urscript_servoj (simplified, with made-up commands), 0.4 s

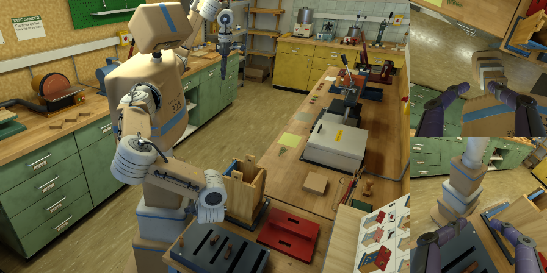R joints 102 76 -126 92 -67 53 64, 241 -367 137, -23 75 -62, 80 51 32, 38, tips 0 -27 146, 0 27 146. L joints 157 14 -107 105 -72 62 -89, 272 128 427, 0 0 -100, 0 -100 0, 29, tips 0 23 146, 0 -23 146. Torso joints 612. Base. Camera 353 -1064 813, -12 85 -51, 99 14 1
right: servoj([1.7723, 1.3329, -2.1952, 1.6137, -1.1719, 0.9327, 1.1109])
right: rq_move(179)
right: set_thumb([0.000, -0.027, 0.146])
right: set_index([0.000, 0.027, 0.146])
left: servoj([2.7426, 0.2368, -1.8740, 1.8288, -1.2553, 1.0904, -1.5473])
left: rq_move(196)
left: set_thumb([0.000, 0.023, 0.146])
left: set_index([0.000, -0.023, 0.146])
set_torso([0.612])
set_base([0.000, 0.000, 0.0000])

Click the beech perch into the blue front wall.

right: servoj([1.4722, 1.3721, -2.2465, 1.2267, -1.1010, 1.1806, 1.1097])
right: set_thumb([0.000, -0.028, 0.146])
left: servoj([2.7436, 0.2360, -1.8774, 1.8263, -1.2564, 1.0917, -1.5519])
left: rq_move(194)
set_base([0.000, 0.000, 0.0002])
